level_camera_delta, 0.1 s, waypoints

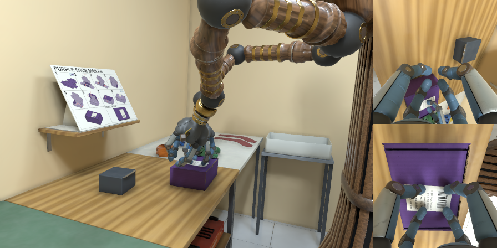R 72 368 1265, -1 100 1, 44 1 -90, 64, tips 0 -42 179, 41 0 179, 0 41 179, -42 0 179. L -26 296 1022, -41 87 28, -84 -25 -47, 27, tips 0 23 179, 23 0 179, 0 -23 179, -23 0 179. Base. Camera 471, 1 16 99, 100 -3 0

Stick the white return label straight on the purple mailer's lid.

R501488502499500500519t500486500i510500500m500510500r484500501 L500500500500500500515t500510500i510500500m500490501r490500500 B500500500
